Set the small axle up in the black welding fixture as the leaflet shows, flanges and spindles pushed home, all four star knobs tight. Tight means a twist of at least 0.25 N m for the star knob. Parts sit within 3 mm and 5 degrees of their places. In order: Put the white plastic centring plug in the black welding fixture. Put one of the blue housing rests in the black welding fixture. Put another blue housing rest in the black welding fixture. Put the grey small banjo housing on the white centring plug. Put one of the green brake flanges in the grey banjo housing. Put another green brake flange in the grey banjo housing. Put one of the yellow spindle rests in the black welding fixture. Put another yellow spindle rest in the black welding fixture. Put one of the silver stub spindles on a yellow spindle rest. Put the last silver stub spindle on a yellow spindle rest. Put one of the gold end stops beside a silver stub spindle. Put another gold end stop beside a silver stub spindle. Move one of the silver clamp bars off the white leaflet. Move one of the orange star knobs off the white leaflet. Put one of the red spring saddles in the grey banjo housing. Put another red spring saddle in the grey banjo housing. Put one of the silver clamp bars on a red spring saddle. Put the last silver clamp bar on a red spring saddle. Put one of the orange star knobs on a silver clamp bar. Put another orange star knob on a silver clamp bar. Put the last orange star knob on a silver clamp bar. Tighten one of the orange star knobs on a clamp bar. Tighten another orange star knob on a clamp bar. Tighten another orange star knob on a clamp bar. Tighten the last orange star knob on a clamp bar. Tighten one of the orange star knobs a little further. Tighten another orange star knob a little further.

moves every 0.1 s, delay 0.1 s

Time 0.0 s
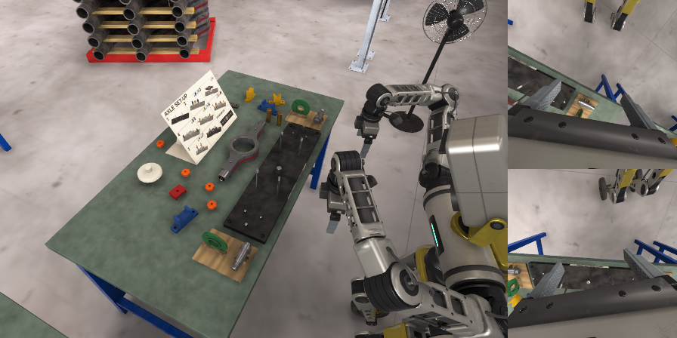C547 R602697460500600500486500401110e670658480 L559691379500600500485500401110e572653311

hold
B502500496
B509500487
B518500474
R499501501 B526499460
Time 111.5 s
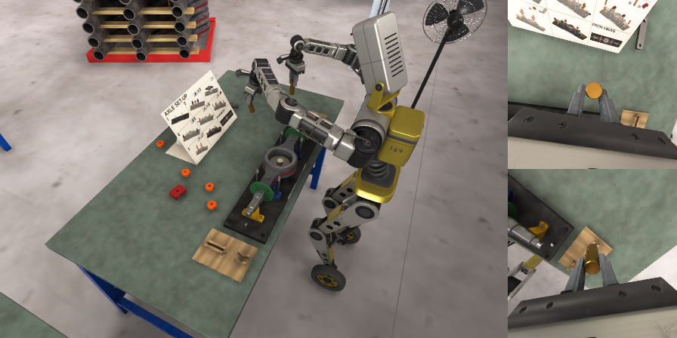C547 R554723605500600500452500588025e623687613 L495719559478596519543492590025e534674483

R507504486500493500500 L469492457497486499500
R507504486500493500500 L476492453497486498500
R507504486500493500500 L482493450497486498500
R507504486500493500500 L489494448497486499500
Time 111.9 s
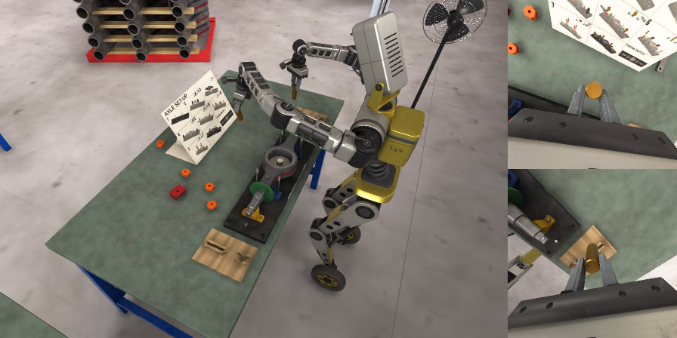C547 R557726599500600500443500582025e625688614 L483716540477597509522496597025e530672473

R507504487500494500500 L496494446497485500500
R507504487499494500500 L502494445497485500500
R507504486499493500500 L506495446497486500500e496491453
R507504486500493500500 L507495446497486500500e499492455
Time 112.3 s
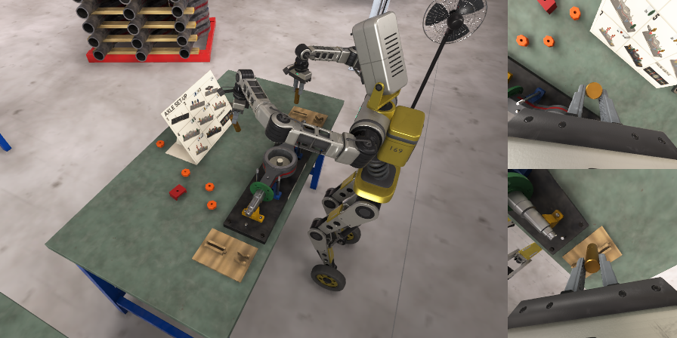C547 R560728593500600499435500576025e627689615 L481715516477597500500500600025e525670453

R507504487500493500500 L508495446497486500500e502495455
R507504487500493500500 L508495446497485501500e504497458
R507504487500494500500e502499500 L508495447497485501500e507498458
R507504487500494500500e501499500 L507495447497486501500e508500461
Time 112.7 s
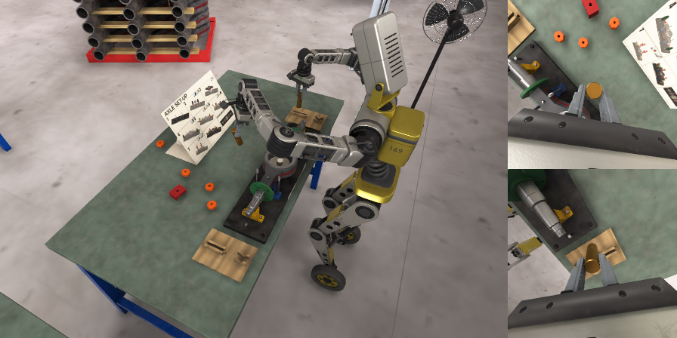C547 R563731587500600500427500569025e628690615 L485713492476597491478504597025e525667433

R507504487500493500500e501500500 L507495446497486502500e510501462
R507505487500493500500 L508495446497486502500e513501462
R506505487500493500500 L508495447497486502500
R506505487500493500500 L507495447497486503500
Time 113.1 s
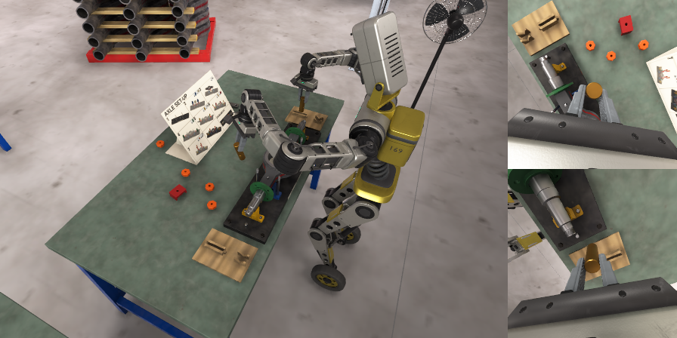C547 R566733581499600500421500561025e629690615 L488711468477596482457507590025e530668415

R506505487500493500500 L507495446497486503500
R507506487500494500500 L507495446497486503500
R507507487500494500500 L507495447496486504500
R506508489500493499500 L507498447496486505500
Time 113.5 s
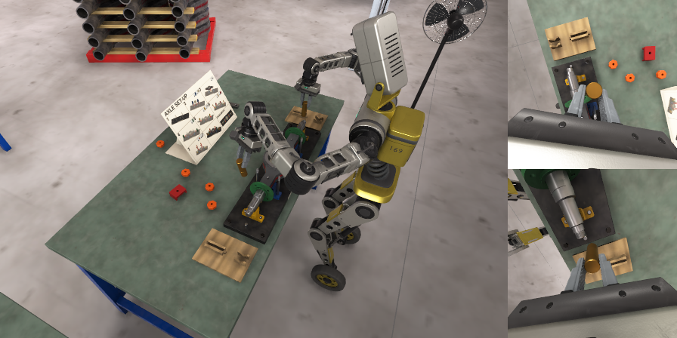C547 R569736576499600500415500553025e629692615 L491710444477593473439508579025e538672399

R505509490500493499500 L507503449497486505500
R503510492500495500500 L506518455497486505500
R502511496500496501500 L505532464497487505500
R501511499 L503543475497487505500
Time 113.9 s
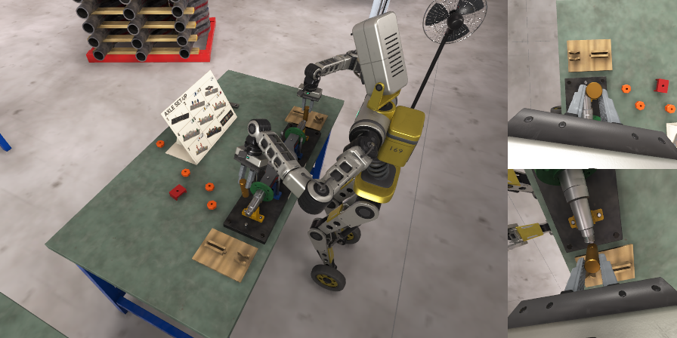C547 R570741572500600500411500545025e628694615 L494715423477590463423506563025e548680387

R501510500 L502547485497487506500
R500508500 L502549492497487506500
R500506500 L501548495497489505500
R500504500 L501539498498494503500
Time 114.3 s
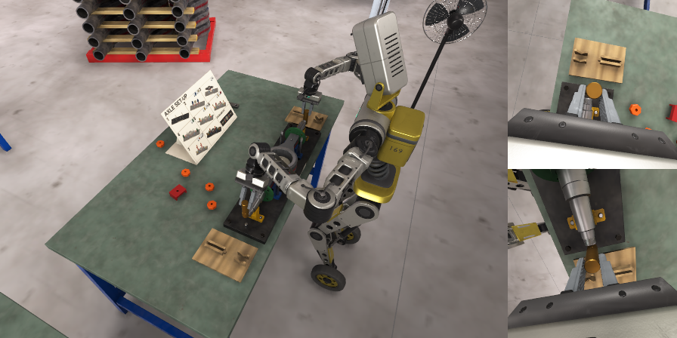C547 R571746572500600500410500544025e629696615 L495740416477586454411501545025e551686384

R500503500 L501527500
L500513501e499498503
hold
hold
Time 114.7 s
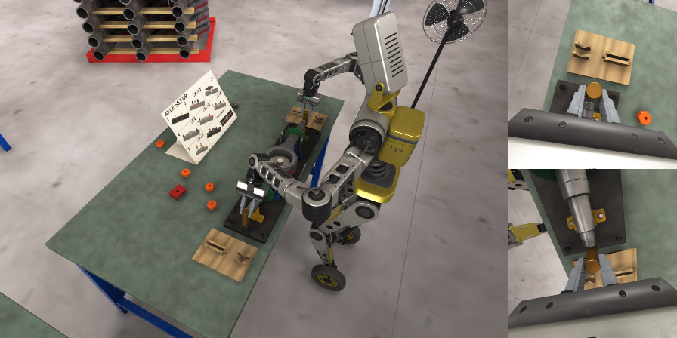C547 R570747572499600500410500544025e629697614 L495747416477585453410500544025e550687385

L501499500
R500499500
R500501499 L502500501
R499503498500500499500 L502502503
R499504498 L502503503
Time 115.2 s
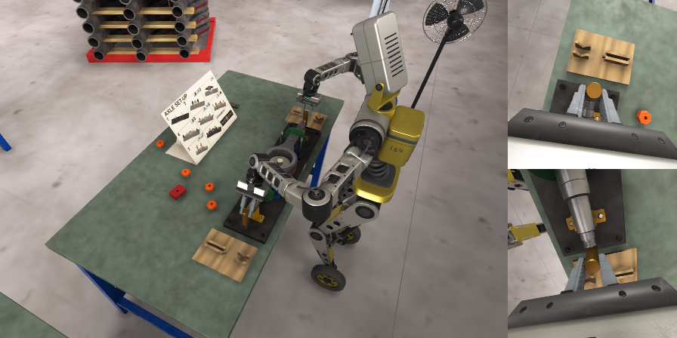C547 R570748571500600500410500544025e628697614 L496748417477585453410500544025e550686385

R499504499 L501504502
R500504500 L501504502
R500504500 L501504501
R500505501 L501504501
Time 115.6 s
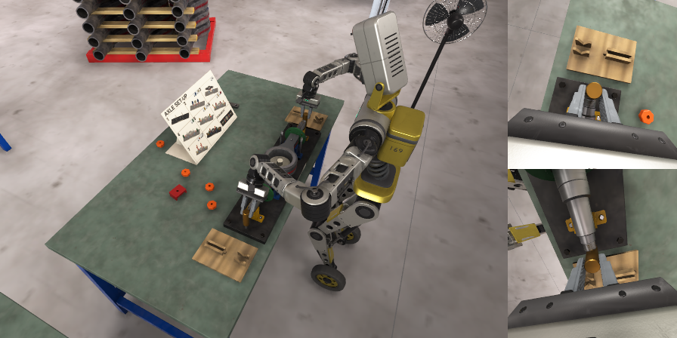C547 R570750571500600500410500544025e628698614 L496750418477585453410500544025e549686386

R501505501 L500504501
R501502501
L500500500500499500500
hold
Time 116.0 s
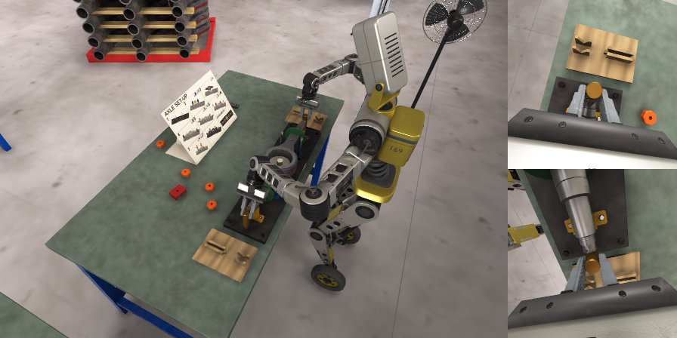C547 R570752571500600499410500544025e628699614 L496752418477585453410500544025e548687386

hold
R500506501 L501504501
R500512501 L500510501500500501500
R500513501 L500512501
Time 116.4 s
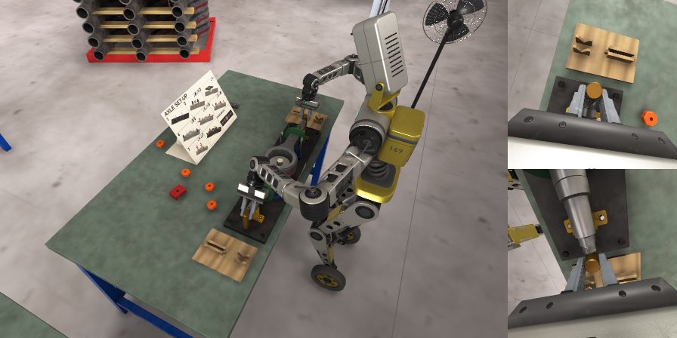C547 R570754571500600499410501544025e628699614 L496753418477585453410500543025e548687386

R501510501 L500509501
R501505501501500500500 L500505501
R500505501501500500516 L500502501500501500516
hold
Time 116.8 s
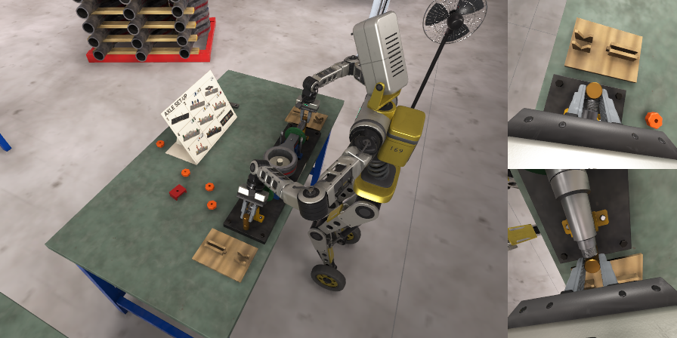C547 R570756571500600500410500544025e628701614 L496757418477585453410500543026e547687387

L500500501500500500500
hold
hold
hold
hold
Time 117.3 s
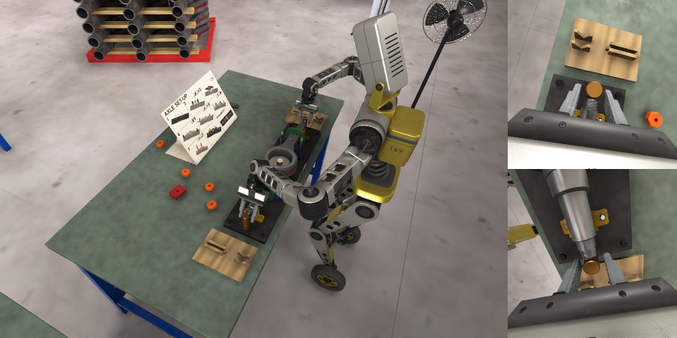C547 R570757571500600500410500544041e628701614 L496757418477585453410500543041e547687387

R500497500 L500490500
R500494500 L500479500500502499500
R501491500 L502475503500512491500
R501488500 L504475507500523482500
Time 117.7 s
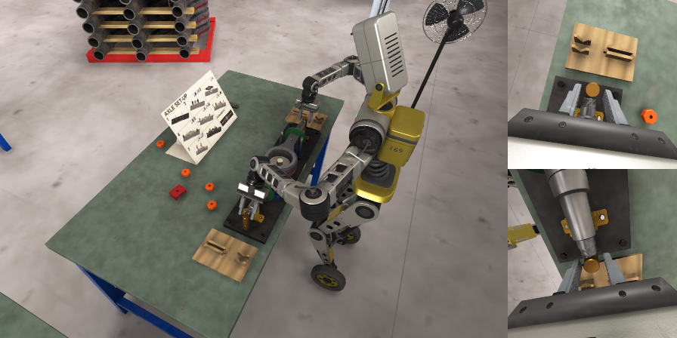C547 R570756571500600500410500544041e628701614 L496751418477586454412502547041e548687386

R500485500 L505477512501531478500
R499482500 L506481515502536477500
R499480500 L507483516503538477500
R500479500 L507483517504539478500e497492504
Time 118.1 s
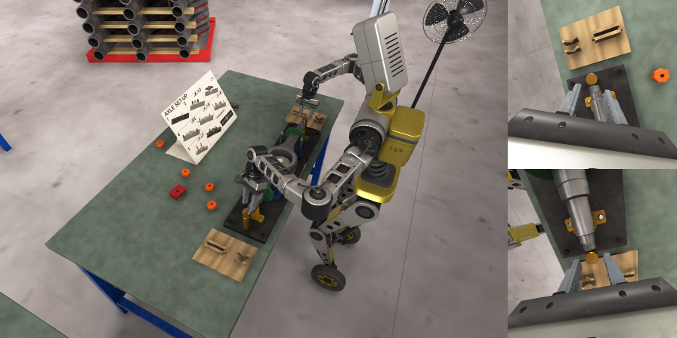C547 R570748571500600500410500544041e627698614 L498742424487593465449524582041e549685386

R500478500 L507483518506540479500e496492504
R500478500 L507484518507540481500e496492505
R500479500 L507484518509540483500
R500479500e499488501 L507483518510541484500
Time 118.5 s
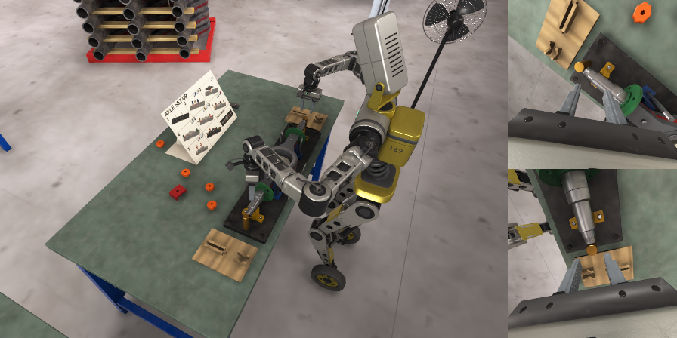C547 R570739571500600500410500544041e627694614 L502734432499598479513521597041e548682387

R500478500 L508484518511541485500
R500478500 L508484519512541487500
R500479500 L507483519514541489500
R500479500 L507483518515541490500
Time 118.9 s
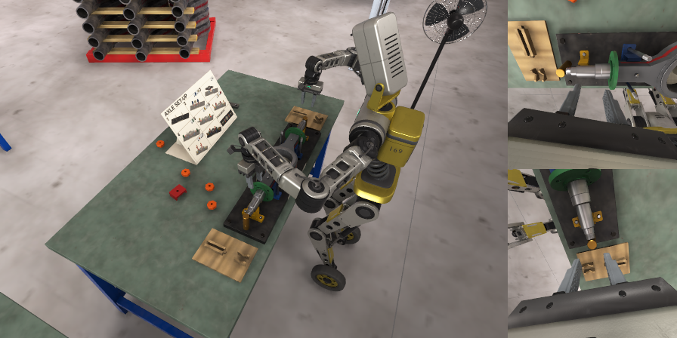C547 R570729571500600500410500544041e626689614 L505727440511599493570497571041e546680389

R500478500e498486499 L508484518516541491500
R500478500e500480499 L508483518517541493500
R500479500e500483499 L507483518519540495500
R500479500e499484498 L507483519520540496500
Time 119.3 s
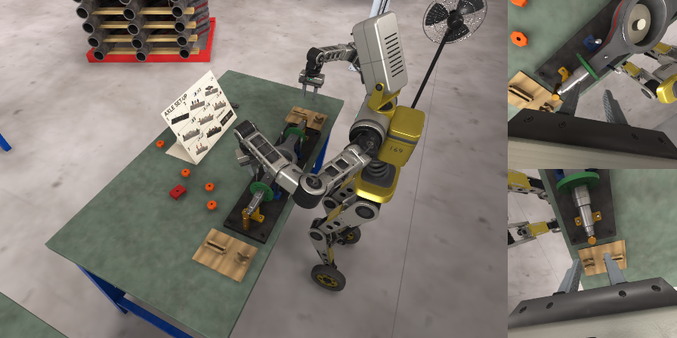C547 R570719571500600501410500544041e625683614 L508719448524597508596475514041e544678391

R500480500e500480497 L507482519521539497500
R500481500e501481497 L507482518523538499500
R500484500e501484497 L508483517524537500500
R500487500e501488498 L507483517523535501500
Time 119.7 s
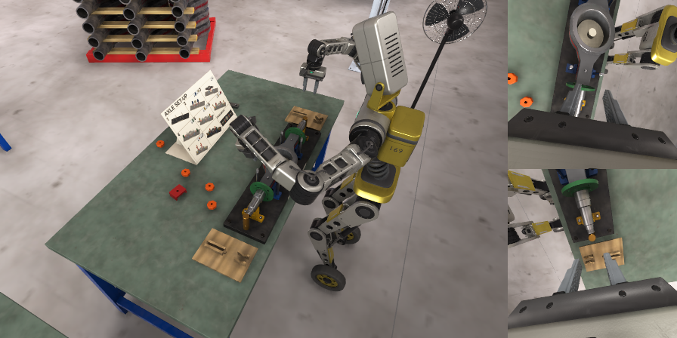C547 R570711571500600500410500544041e625675613 L511711456535591522584479450041e541678394

R500491500 L505486514520528502500
R500493501 L504490510515520502500
L502495505508510501500
hold
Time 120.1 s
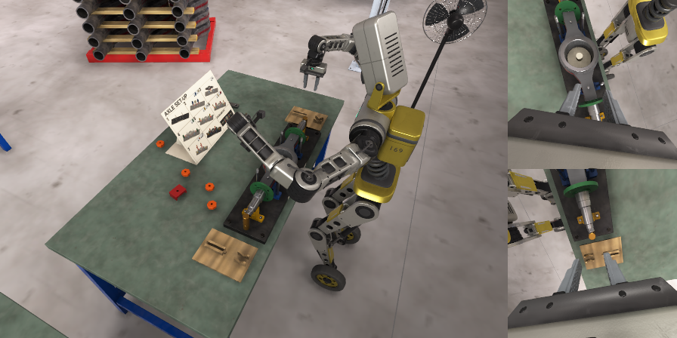C547 R570707571500600500410500544041e626672612 L513706462543585530559499419041e540677396

hold
B499500499
B494500493
B484500481
B471501468
